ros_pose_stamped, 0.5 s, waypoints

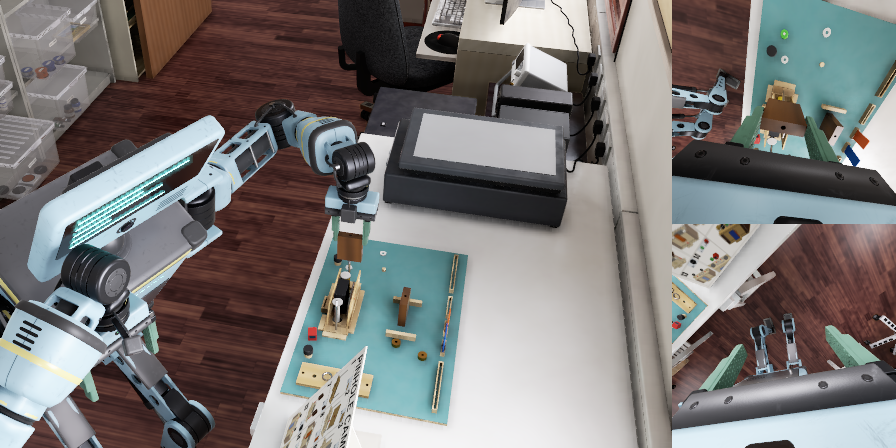R 340 -133 333, 0 0 -100, 0 -100 0, 110. L 323 495 173, 0 0 -100, 90 43 0, 55. Base. Camera 1047 -508 1257, -46 61 -65, 79 62 1
right_pose: {position: {x: 0.3397, y: -0.1331, z: 0.3333}, orientation: {x: -1.000, y: 0.000, z: 0.000, w: 0.000}}
right_gripper: {position: 0.1100}
left_pose: {position: {x: 0.3231, y: 0.4949, z: 0.1730}, orientation: {x: -0.533, y: -0.846, z: 0.000, w: 0.002}}
left_gripper: {position: 0.0555}
base: {forward: 0.0000, left: 0.0000, turn_left: 0.000}

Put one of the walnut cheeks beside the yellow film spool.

right_pose: {position: {x: 0.3397, y: -0.1332, z: 0.3332}, orientation: {x: -1.000, y: 0.000, z: -0.001, w: 0.000}}
left_pose: {position: {x: 0.3231, y: 0.4949, z: 0.1590}, orientation: {x: -0.530, y: -0.848, z: 0.000, w: 0.002}}
left_gripper: {position: 0.0455}
base: {forward: 0.0001, left: -0.0001, turn_left: 0.000}
